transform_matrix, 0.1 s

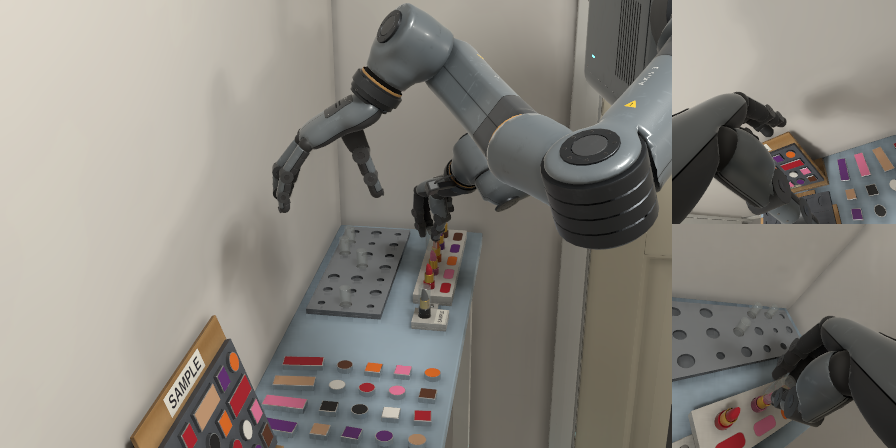R 322 -324 103, 3 -8 -100, 40 -91 8, 10, tips 15 36 122, 25 61 125, 6 64 124, -14 43 57. L 514 76 363, 0 0 -100, -100 0 0, 96, tips 17 13 122, 29 -106 123, 6 -107 125, -18 -107 121. Base. Camera 552 1168 821, -4 -91 -42, -100 6 -4
right matrix: 0.915 0.403 0.031 0.322 0.404 -0.912 -0.075 -0.324 -0.002 0.081 -0.997 0.103; gripper: 0.010; thumb: 0.015 0.036 0.122; index: 0.025 0.061 0.125; middle: 0.006 0.064 0.124; ring: -0.014 0.043 0.057
left matrix: -0.001 -1.000 -0.001 0.514 -1.000 0.001 -0.001 0.076 0.001 0.001 -1.000 0.363; gripper: 0.096; thumb: 0.017 0.013 0.122; index: 0.029 -0.106 0.123; middle: 0.006 -0.107 0.125; ring: -0.018 -0.107 0.121
base: 0.000 0.000 0.000

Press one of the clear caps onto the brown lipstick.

right matrix: 0.915 0.403 0.030 0.316 0.404 -0.912 -0.076 -0.340 -0.003 0.082 -0.997 0.098; gripper: 0.000; thumb: 0.024 0.080 0.094; index: 0.023 0.034 0.112; middle: 0.006 0.039 0.112; ring: -0.013 0.043 0.057
left matrix: 0.000 -1.000 0.000 0.514 -1.000 0.000 -0.001 0.075 0.001 0.000 -1.000 0.363
